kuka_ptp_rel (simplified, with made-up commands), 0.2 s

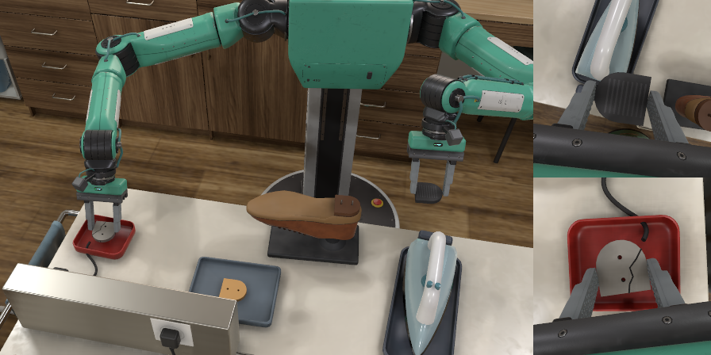R joints 46 75 -45 88 -106 67 14, 620 -604 44, 41 -3 -91, -8 -100 0, 55. L joints 88 36 -68 102 71 -98 -124, 653 152 236, 42 -3 -91, -8 -100 0, 58. Torso joints 622. Camera 1578 -158 1180, -71 -3 -71, -4 100 -1

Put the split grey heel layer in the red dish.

R: PTP_REL {A1 -1.20, A2 -0.61, A3 -0.51, A4 -0.87, A5 -0.61, A6 -1.98, A7 -0.41}
R: GRIP(43.5)
L: PTP_REL {A1 0.00, A2 0.09, A3 0.04, A4 0.16, A5 0.03, A6 -0.02, A7 0.06}
L: GRIP(47.2)
